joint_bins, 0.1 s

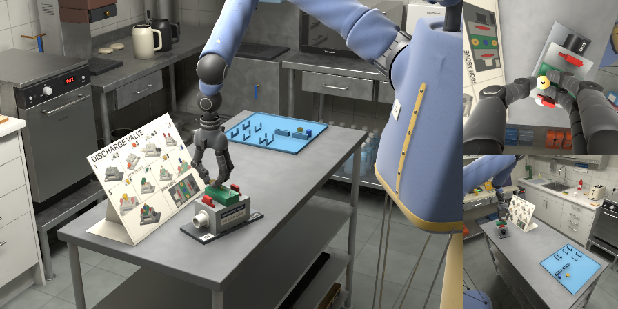R joints -51 136 30 124 -50 7 13, 624 -343 142, 0 0 -100, -81 58 0, 12, tips 0 -17 175, 15 19 177, -15 16 177. Torso joints 821. Base. Camera 775 1456 1025, -11 -91 -40, -99 13 -2

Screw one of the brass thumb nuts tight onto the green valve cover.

127 127 129 128 127 128 149 0 128 128 128 128 128 128 128 128 128 128 128 128 128
